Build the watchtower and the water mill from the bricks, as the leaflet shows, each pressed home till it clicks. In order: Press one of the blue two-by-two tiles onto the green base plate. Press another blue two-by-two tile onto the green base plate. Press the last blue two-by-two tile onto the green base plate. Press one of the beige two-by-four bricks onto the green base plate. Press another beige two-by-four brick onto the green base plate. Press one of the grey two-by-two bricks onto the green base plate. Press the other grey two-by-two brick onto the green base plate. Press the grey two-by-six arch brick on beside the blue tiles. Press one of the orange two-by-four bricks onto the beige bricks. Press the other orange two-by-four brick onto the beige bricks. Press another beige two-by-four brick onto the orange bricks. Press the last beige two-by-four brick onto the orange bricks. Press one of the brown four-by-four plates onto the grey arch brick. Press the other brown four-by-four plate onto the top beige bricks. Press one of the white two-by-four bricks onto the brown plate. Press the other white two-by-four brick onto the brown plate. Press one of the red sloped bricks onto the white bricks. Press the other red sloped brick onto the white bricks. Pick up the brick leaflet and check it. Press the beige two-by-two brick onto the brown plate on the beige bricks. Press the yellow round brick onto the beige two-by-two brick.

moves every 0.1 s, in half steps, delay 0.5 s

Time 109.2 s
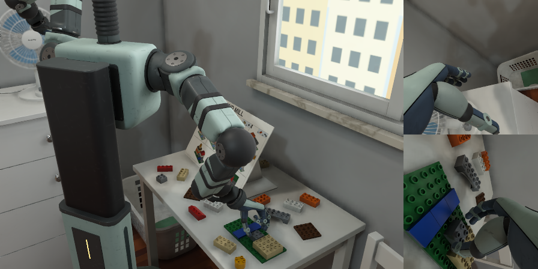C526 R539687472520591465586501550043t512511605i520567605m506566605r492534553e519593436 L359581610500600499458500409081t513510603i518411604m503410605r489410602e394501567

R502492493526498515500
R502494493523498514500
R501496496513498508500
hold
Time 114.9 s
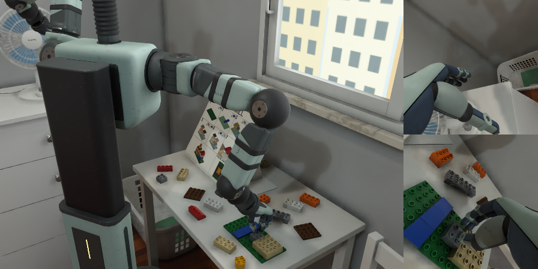C526 R539682471500600499584501555019t512524605i520555606m505555606r492534555e539574448 L359580609500600500458500409081t513510603i518411604m503410605r489410602e394501567

R447504552503446501500
R449504551500446500500
R452502548500448500500
R454502548500448500500
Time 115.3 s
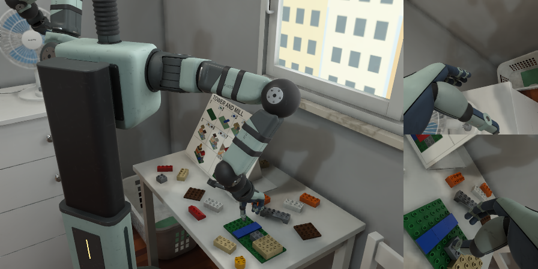C526 R530675481500600498565501576045t512511605i520568606m505568606r492534555e545574455 L359581610500600499458499409081t513510603i518411604m503410605r489410602e394501568

R454504546500448500500
R455504543500448500500
R457502543500448500500
R459502542498448501500
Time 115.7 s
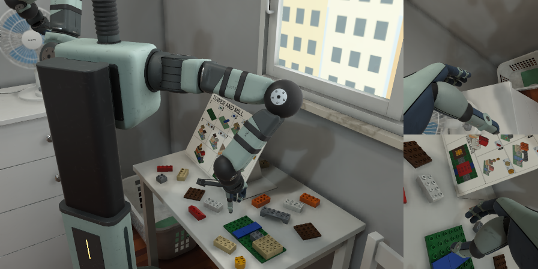C526 R520676492501600499531501595047t512509605i520569606m505570606r492534555e549576462 L359581609500600499458500409081t513510603i518411604m503410605r489410602e394501567

R459504542500448500500
R456502541501448502500
R456502541501448502500
R458502540500448500500
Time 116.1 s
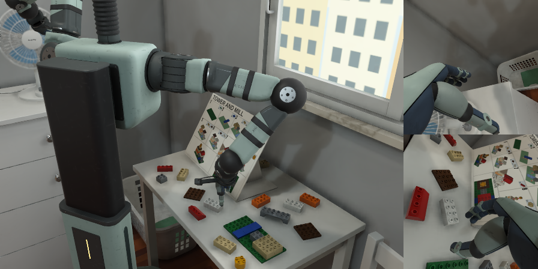C526 R510677503501600499491501600047t512509605i520569606m505570606r492534555e555579480 L359581610500600499458499409081t513510603i518411604m503410605r489410602e394501567

R458502540500448500500
R458502540500448500500
R459502542500448500500
R458502540500446500500
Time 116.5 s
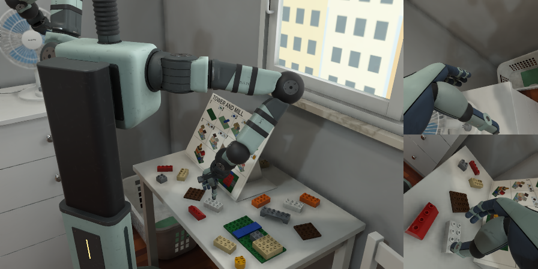C526 R502678512500600499453500589047t512509605i520569606m505570606r492534555e557579500 L359581610500600499458499409081t513510603i518411604m503410605r489410602e394501567

R458502540500448500500
R458502540500448500500
R457504543500448500500
R457504543500448500500
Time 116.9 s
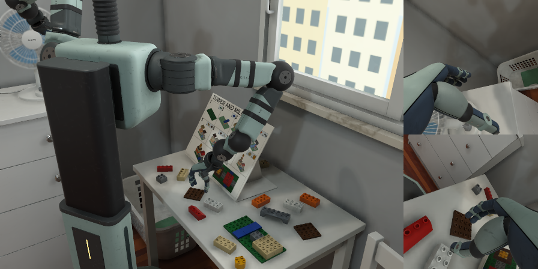C526 R493679521500600500423500564047t512509605i520569606m505570606r492534555e552577523 L359581610500600499458499409081t513510603i518411604m503410605r489410602e394501567

R455502543499446498500
R454502546500446500500
R454502546500448500500
R452502548500448500500
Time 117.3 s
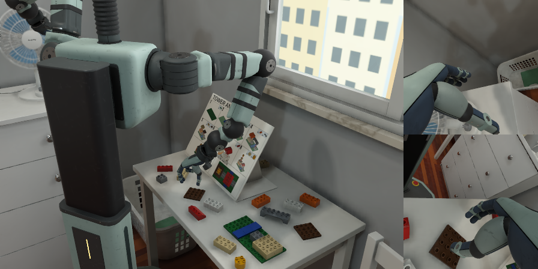C526 R484679531500600500404500529047t512509605i520569606m505570606r492534555e539572544 L359581610500600499458499409081t513510603i518411604m503410605r489410602e394501567

R450504553500448500500
R448506554500448500500
R446508556500448500500
R453512550500456500500
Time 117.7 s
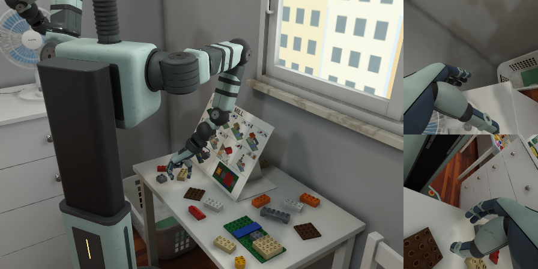C526 R475680541500600500401500489047t512509605i520569606m505570606r492534555e521568560 L359581610500600499458499409081t513510603i518411604m503410605r489410602e394501567

R461518537500466500500e453524510
R477518522502478499500e480524504
R494508508
hold
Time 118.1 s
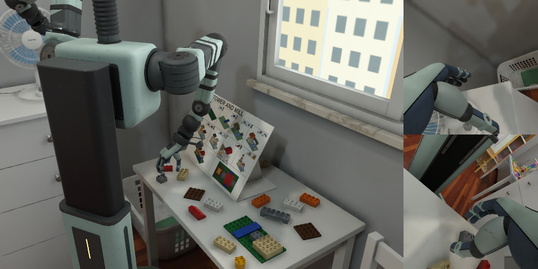C526 R463681554500600500413500451047t512509605i520569606m505570606r492534555e501566568 L359581610500600499458499409081t513510603i518411604m503410605r489410602e394501567

hold
hold
hold
hold
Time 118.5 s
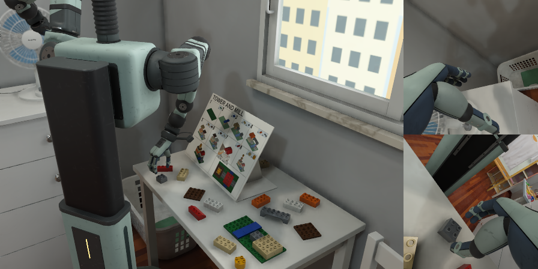C526 R456685561500600500425500433047t512509605i520569606m505570606r492534555e495571569 L358581610500600499458499409081t513510603i518411604m503410605r489410602e394501567

R503500495
hold
hold
hold
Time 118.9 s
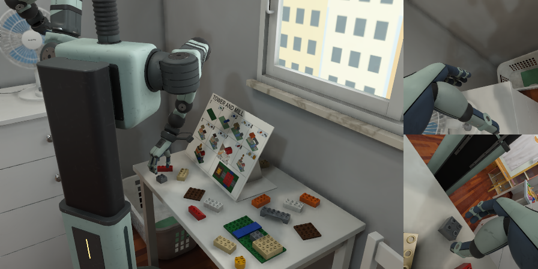C526 R456685561500600500425500434047t512509605i520569606m505570606r492534555e495570569 L359581610500600499458499409081t513510603i518411604m503410605r489410602e394501567

hold
R503510489500498500500t500502500i500498500m500497500
R504524480500494500500t500506499m500497499
R503532482t500502500i500499500m500498500
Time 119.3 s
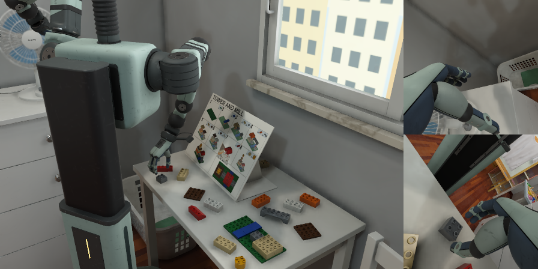C526 R457685561500600500425500434047t512509605i520569606m505570606r492534555e495570569 L359581610500600499458499409081t513510603i518411604m503410605r489410602e394501567

R501534489i500499500
R501522496
hold
hold
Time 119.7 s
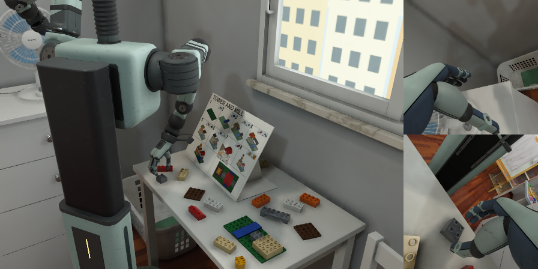C526 R457687559500600500426500432044t512511605i520568606m505568605r492534555e494573569 L359581610500600499458499409081t513510603i518411604m503410605r489410602e394501567

hold
Rt500503500i500496500m500496500
R502500499t500505500i500495500m500495500
R502502499i500495500m500495500
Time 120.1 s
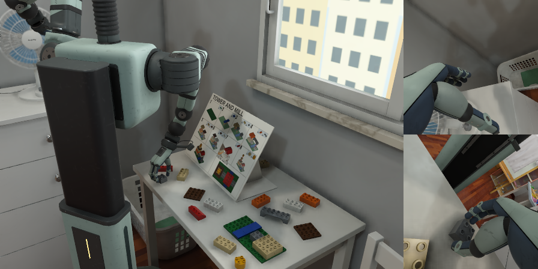C526 R457692558500600500427500432043t512512605i520567606m505567606r492534555e494577569 L359581610500600499458499409081t513510603i518411604m503410605r489410602e394501567

R501504497t500505500i500494500m500494500
Rt500504500i500494500m500494500
Rt500504500i500493500m500494500
Rt500499500m500497500
Rt501508499i499496499m500497499
R503496497t502516496i499494498m500494497r500500498
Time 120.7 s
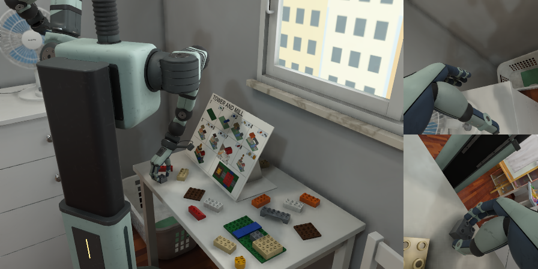C526 R457693558500600500427500432034t512516605i520563606m505562606r492534555e494578569 L359581610500600499458499409081t513510603i518411604m503410605r489410602e394501567

R512486486500504500500t502523493i499492497m500492496
R527478473500510500500t502521494i499491497r500500497
R550478451501524502500t502521494i499488497m499490497
R568482435501538502500r500500498
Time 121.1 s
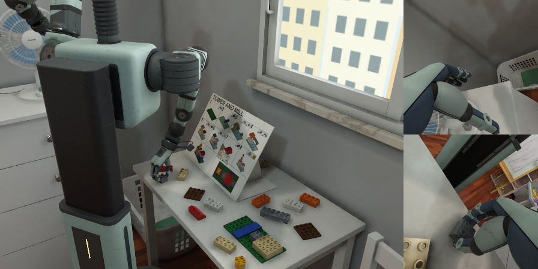C526 R457693558500600500427500432029t512516605i520557606m505558606r492534555e494578569 L359581610500600499458499409081t513510603i518411604m503410605r489410602e394501567

R574486427500548500500r500500498
R572488429500550500500
R567490433500550500500r500500498
R562490437498550501500e605506434
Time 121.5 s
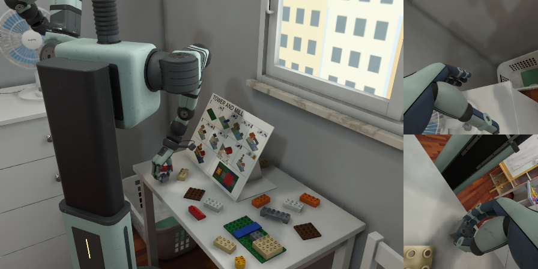C526 R461690554500600500423500436026t513519604i520558605m506558605r492534553e500574568 L358581610500600499458499409081t513510603i518411604m503410605r489410602e394501567

R561490439500550500500r500501498
R559490442500550500500
R558492444500550500500
R558492444500550500500r500501498
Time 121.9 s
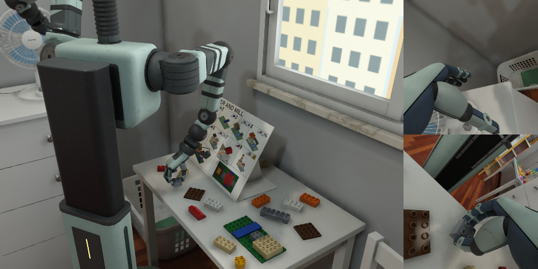C526 R477687539500600500406500466026t513519604i521558606m505558605r492534551e522573559 L359581610500600499458499409081t513510603i518411604m503410605r489410602e394501567

R559492442500550500500
R558492444500550500500
R560492444502550499500
R561490441501550497500
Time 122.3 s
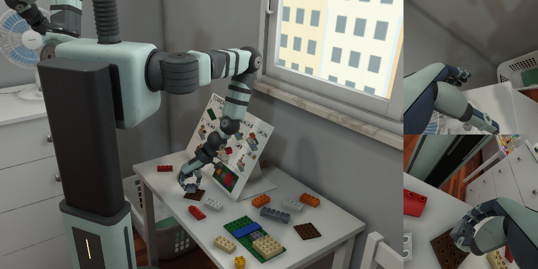C526 R490685526500600499400500504026t513519604i521558606m505558605r492535549e542574541 L359581610500600499458499409081t513510603i518411604m503410605r489410602e394501567

R564490438499550498500
R568492435500550500500
R568502431500548500500
R565512434500542500500
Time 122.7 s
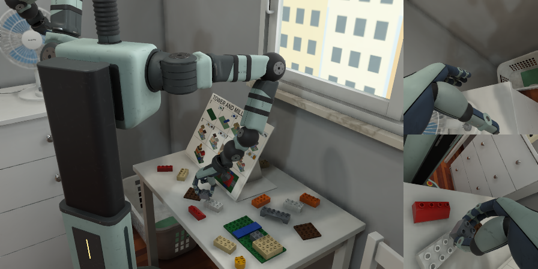C526 R502683514500600499409500541026t513519604i521558606m505558605r492536547e554574518 L359581610500600499458499409081t513510603i518411604m503410605r489410602e394501567

R546528452499530498500
R522538476499518498500
R508526493
hold
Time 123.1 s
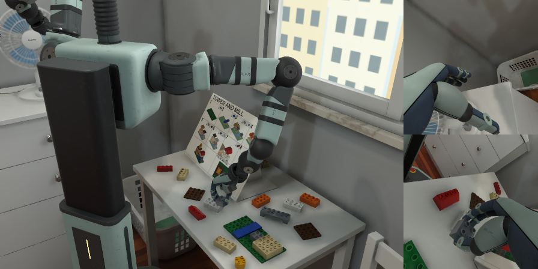C526 R517681500501600499430501572026t513519604i521558606m505558605r492536547e557572495 L359581610500600499458499409081t513510603i518411604m503410605r489410602e394501567

hold
hold
hold
hold
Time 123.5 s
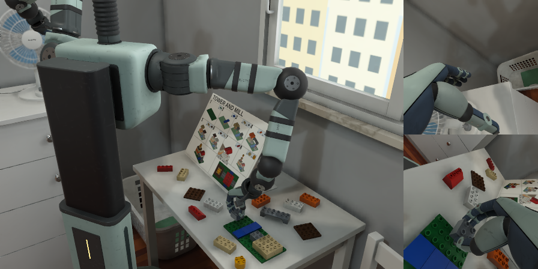C526 R525688491501600499446502584026t513519604i521558606m505558605r492536547e556576482 L359581610500600499458499409081t513510603i518411604m503410605r489410602e394501567

R496498499
hold
hold
hold
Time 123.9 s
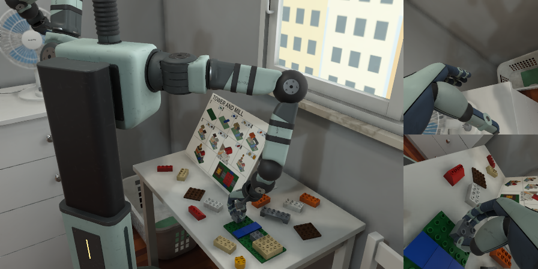C526 R526688491501600498446502584026t513519604i521558606m505558605r492536547e556576482 L359581610500600499458499409081t513510603i518411604m503410605r489410602e394501567

R497508497502502499500
R498514494
R500512494503500501500
R501508497e493504479
R500504500e495500485
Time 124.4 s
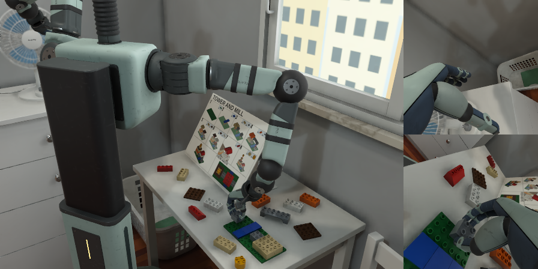C526 R525688491501600498446502584026t513519604i521558606m505558605r492536547e556576482 L359581610500600499458499409081t513510603i518411604m503410605r489410602e394501567

R500502500499500498500
hold
hold
R502500499
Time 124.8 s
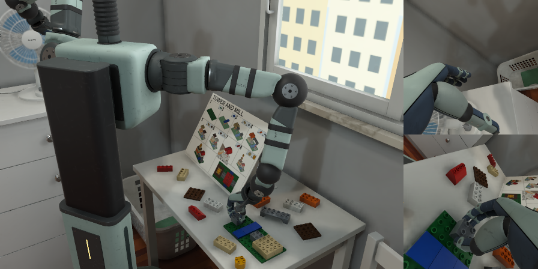C526 R525690491500600500447500584026t513519604i521558606m505558605r492536547e554577477 L359581610500600499458500409081t513510603i518411604m503410605r489410602e394501568

R502498499
hold
hold
hold
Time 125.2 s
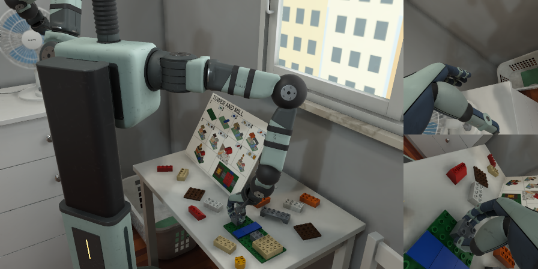C526 R525690491501600500447501585026t513519604i521557606m505558605r492536547e554577476 L359581610500600499458499409081t513510603i518411604m503410605r489410602e394501568

R498508501t501525492i498486495m500488495r500501500e498504492
R500516500t503536485i497480493m500482492e495516491
R501518497t504540481i497478492m499481491
R501518497i497479492
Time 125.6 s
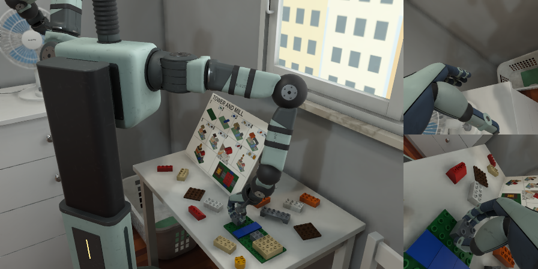C526 R526690491501600500447501585026t513519604i521558606m505558605r492536547e554577477 L359581610500600499458499409081t513510603i518411604m503410605r489410602e394501568

R501518497t506541481
hold
hold
hold
